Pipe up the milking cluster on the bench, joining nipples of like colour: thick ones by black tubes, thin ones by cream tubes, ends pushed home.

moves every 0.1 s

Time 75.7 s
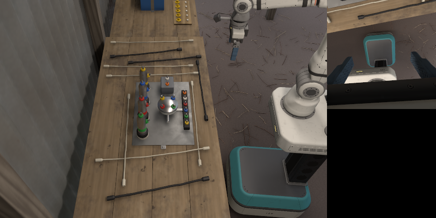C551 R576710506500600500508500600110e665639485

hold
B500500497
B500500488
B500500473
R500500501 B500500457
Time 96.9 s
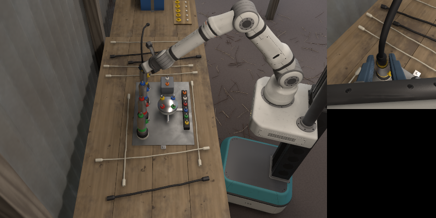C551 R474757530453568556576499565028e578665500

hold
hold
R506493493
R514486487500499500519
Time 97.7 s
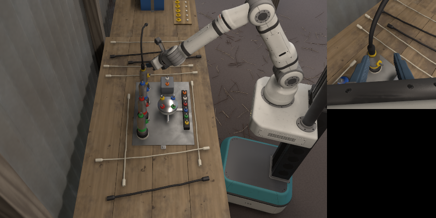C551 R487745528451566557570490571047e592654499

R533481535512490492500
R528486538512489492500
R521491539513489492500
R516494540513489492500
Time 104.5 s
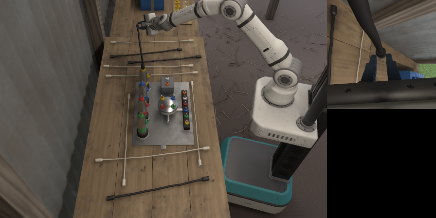C551 R466749607436549559486417554017e576676537

R514501456495503495500
R514506450493504493500
R514507449492504492500
R514507451491504492500
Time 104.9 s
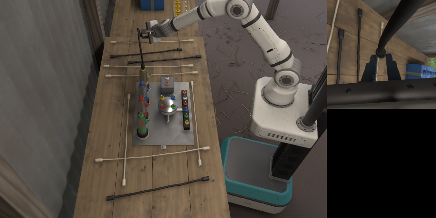C551 R472752586444561556481425563017e579669527

R513507453490504492500
R512507455489504492500
R512506457487503492500
R512507459485502492500
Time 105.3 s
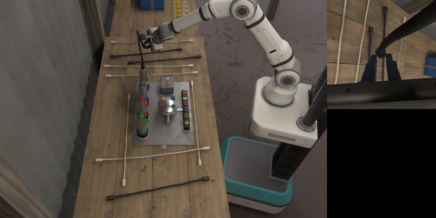C551 R477755567455576547477439576017e581664520

R512507459484501492500
R511506460483500492500
R510506461482499493500
R510505463481498495500
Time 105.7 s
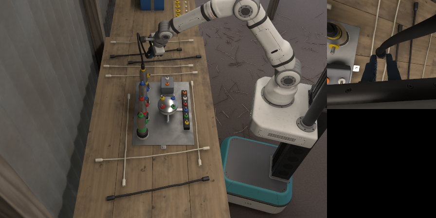C551 R482758550464590525471463588017e583662517

R510505464481498496500
R510505465482498497500
R509505465482497498500
R509505466481497498500
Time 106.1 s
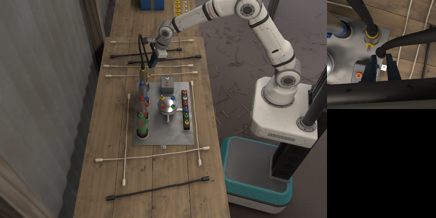C551 R486760535467594499467490594017e584661517

R509505466481496499500
R510505464481496500500
R510505462481496500500
R511506460481497500500
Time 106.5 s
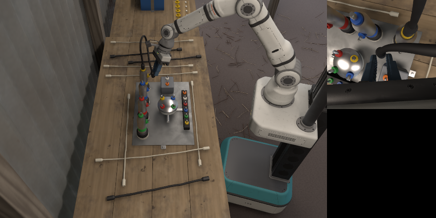C551 R490762520468590471462516591017e585661517

R511508459481497501500
R512513461483497500500
R513517466486497499500
R511520476491498499500
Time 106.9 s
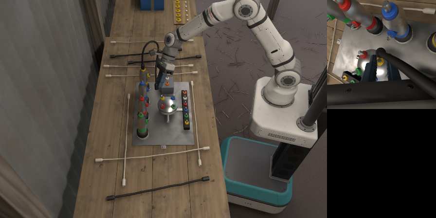C551 R495769504470581449458536583017e583662517

R508519487496499499500
R505513495
hold
hold
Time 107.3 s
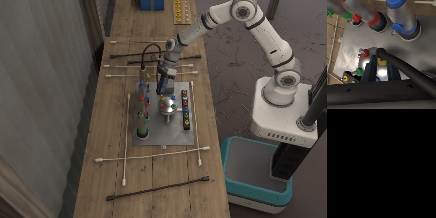C551 R496773502471580448458539582017e581664517

hold
hold
R500501499
R500503498
R501507497
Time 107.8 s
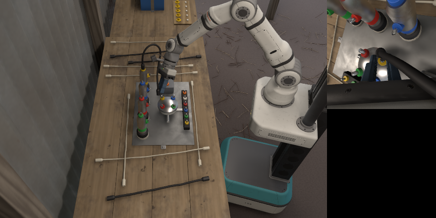C551 R496774502471580448458538582017e580664517

R503509497
R504510497
R504511497
R504513496
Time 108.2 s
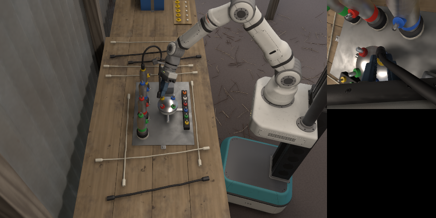C551 R497778501469580448458538583008e579665517

R505514496
R506517494
R507521493
hold
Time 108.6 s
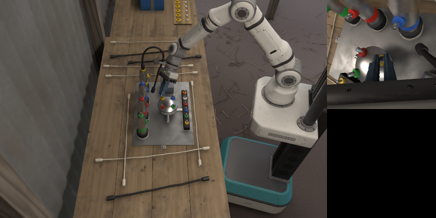C551 R497778501466578448458537583007e579665517

hold
R505516494
R504510496
R502506497
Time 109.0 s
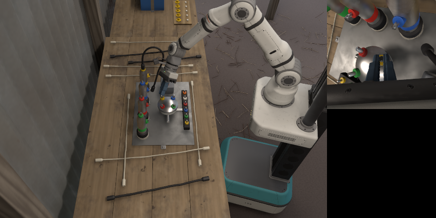C551 R498778501468579448458538583002e579665517

R501504498
R499503497
hold
hold
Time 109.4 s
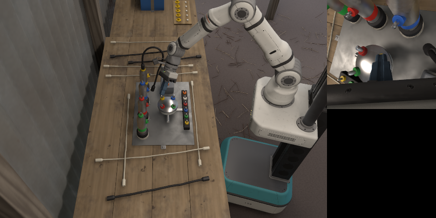C551 R498778501470580448458538583000e579665517

hold
R499500499500500500500
hold
hold
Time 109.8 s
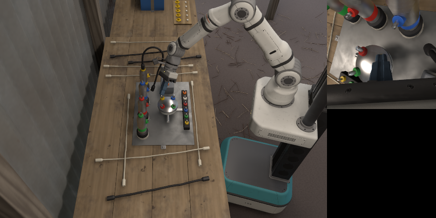C551 R498778501470580448459538583000e579665517

hold
hold
R509495509500500500540
R518489519
R526482527
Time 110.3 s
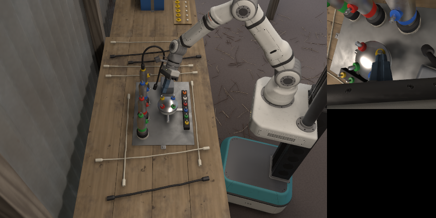C551 R501776505469580448459538583000e583663519

R530480531500501499500
R532479534499502499500
R532479536
R530481539
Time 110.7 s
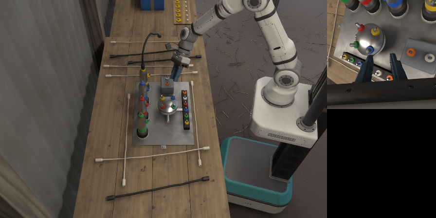C551 R513768517469579448460539583031e594656524

R527484542
R522488546499499499500
R518492548
R513497550500499499500
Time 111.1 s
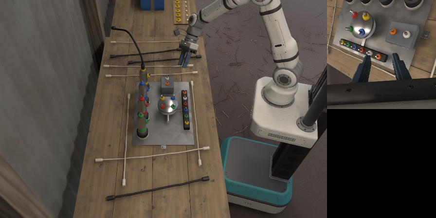C551 R524761538470579447460540582040e601654531

R508499551500498500500
R503503553500498500500
R500506552501499500500
R499506548
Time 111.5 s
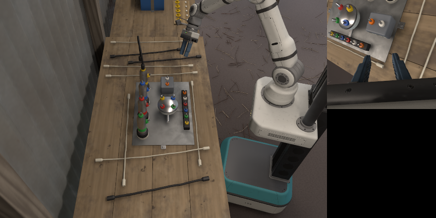C551 R526762561471579447458540582040e599660543

R500505542502500501500
R500507533
R499507524501501500500
R499505513
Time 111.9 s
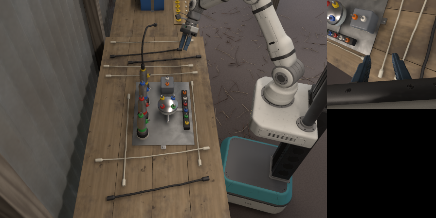C551 R526765575470580448458538582040e597666551

hold
hold
hold
hold
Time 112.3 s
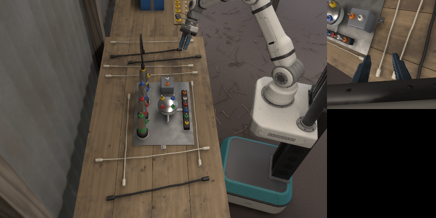C551 R526765577470580448459538583040e597667552

hold
hold
hold
hold
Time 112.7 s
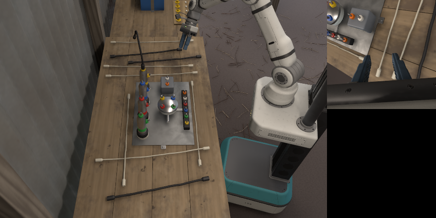C551 R526765577470580448459538583040e597667552

hold
hold
hold
hold
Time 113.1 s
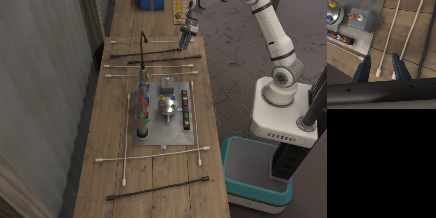C551 R526765577470580448459538583040e597667552

hold
hold
hold
hold
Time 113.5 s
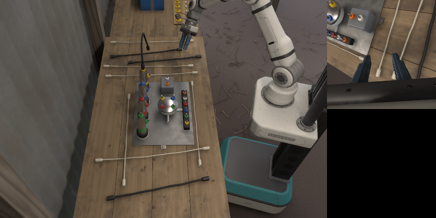C551 R526765577470580448459538583040e597667552

hold
hold
hold
hold
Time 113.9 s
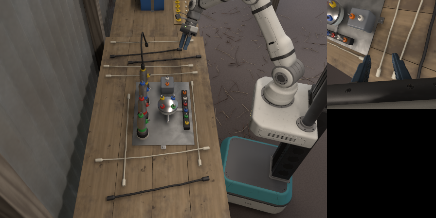C551 R526765577470580448459538583040e597667552

hold
hold
hold
hold
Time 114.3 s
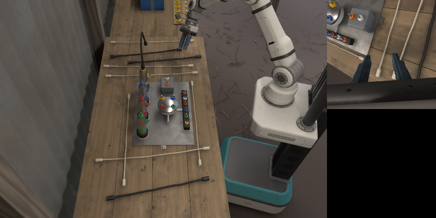C551 R526765577470580448459538583040e597667552

hold
hold
hold
hold
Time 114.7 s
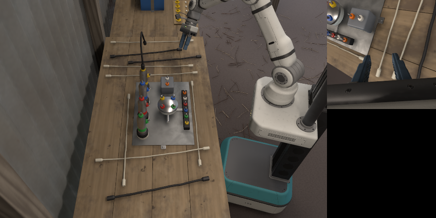C551 R526765577470580448459538583040e597667552

hold
hold
hold
hold
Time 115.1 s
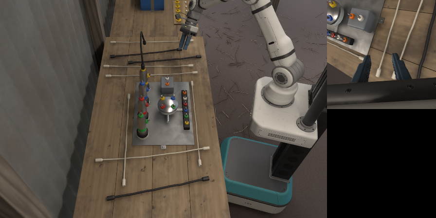C551 R526765577470580448459538583040e597667552

hold
hold
hold
hold
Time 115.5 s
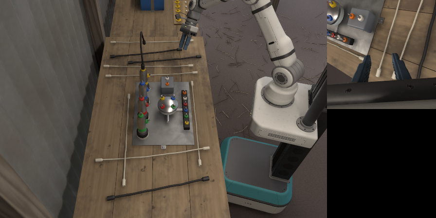C551 R526765577470580448459538583040e597667552

R491493508503499503507
R481485517507498506500
R474482521510498508500
R471482520512498510500
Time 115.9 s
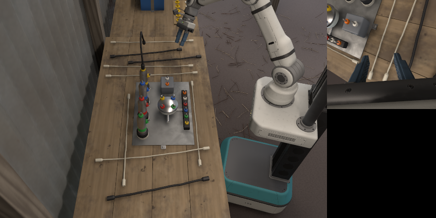C551 R520760582465582455454528585047e597667551

R469483518514497511500
R470484515514497511500
R470485512514497512500
R469487510515497512500
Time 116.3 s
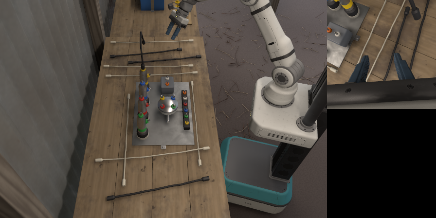C551 R507754589453583469448502585047e595666549

R468489508515497512500
R467492507514498512500
R465498507514498511500
R464504507514497511500
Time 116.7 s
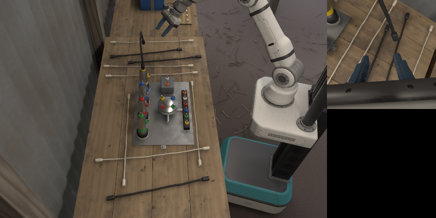C551 R494750592442580483447479582047e592667546

R465512506513497510500
R468519504511498509500
R474521502508499507500
R482520501504499504500
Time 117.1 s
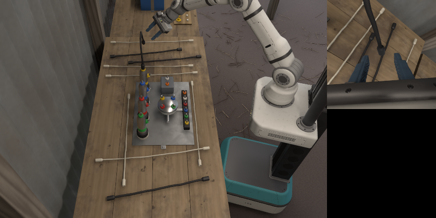C551 R479757594431572495448456574047e585673547

R491512500
hold
hold
hold
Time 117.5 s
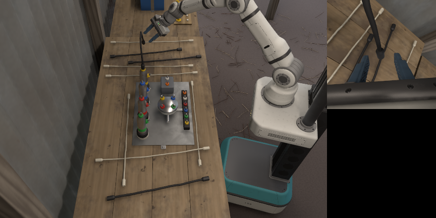C551 R476760594430571495449455573047e583675548

R492507499501499500500
R485514498502498500500
R485516498
R490512499
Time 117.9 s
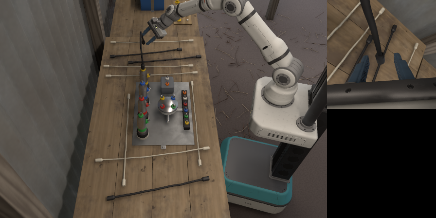C551 R471765593430572495447454571047e580680549

R494510499
R494510499
R496507500
hold
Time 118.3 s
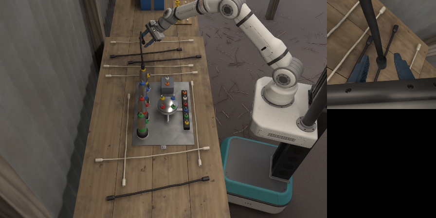C551 R469769593430572495447454571047e577683549

hold
R500499500500500500460
R500500500500500500460
R500500500500500500460
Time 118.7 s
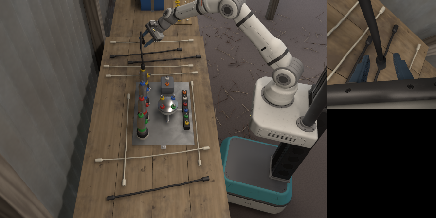C551 R469769593430572495447454571040e577683549

R501500500500500500460
hold
hold
R500499500
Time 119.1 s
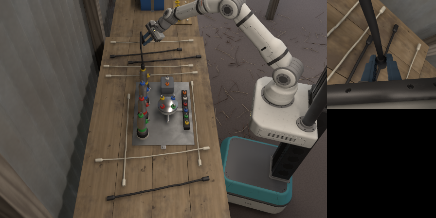C551 R469769593430572495447454571017e577683549

hold
hold
hold
R507491497
R514483492
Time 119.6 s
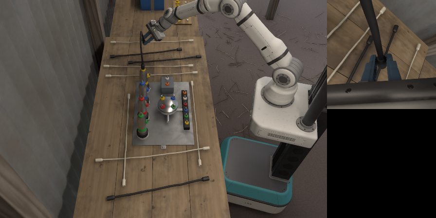C551 R470768593430572495447454571017e578682549

R521476483497503498500
R524476475493506495500
R521481468490509492500
R515488463489511490500
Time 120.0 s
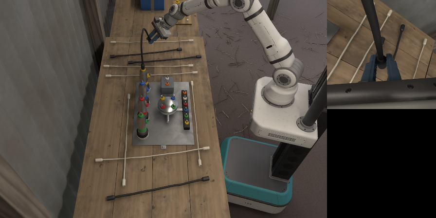C551 R480758581436576494452466581017e585670542

R509494462490512490500
R506497464490512490500
R505498466491513491500
R504500467492514491500
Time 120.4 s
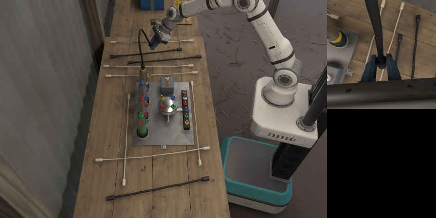C551 R483757566446584494465484592017e587664533

R502500467493515491500
R501500468494516491500
R502501469496517492500
R503501469497517493500
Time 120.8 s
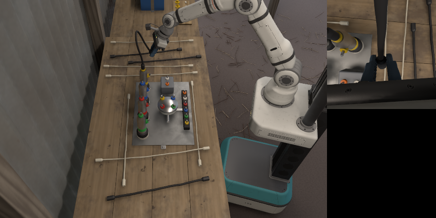C551 R483758553456590499487494599017e586662525

R504500469498518494500
R504500470498518495500
R504500470499519496500
R506500470500519497500
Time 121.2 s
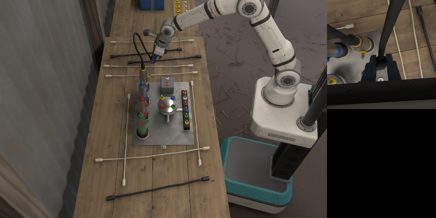C551 R485758541463593507510496599017e586660517

R507499469501519499500
R508498468501519500500
R510498467502518502500
R511498467502518503500
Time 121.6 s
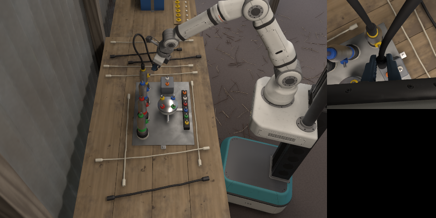C551 R489757526466592520540494592017e588657508

R513498465502518505500
R514500463502517506500
R513506460502516506500
R509513461502515507500
